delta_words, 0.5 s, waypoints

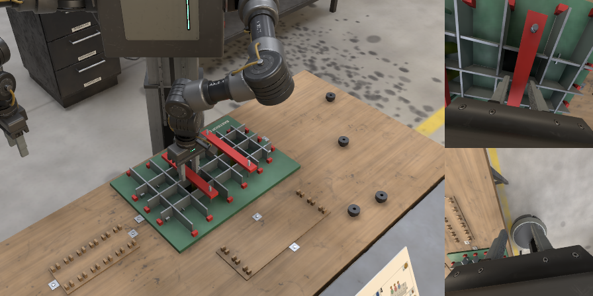R -546 920 1001, 0 100 0, -72 0 69, 50. L -93 1057 1041, 0 100 0, -74 0 -67, 38. Base. Camera 1124, 0 68 74, 100 -1 0

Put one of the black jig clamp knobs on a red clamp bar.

R left 1 tipaway 0 L up 17 tipaway 0 open 1 B500500500
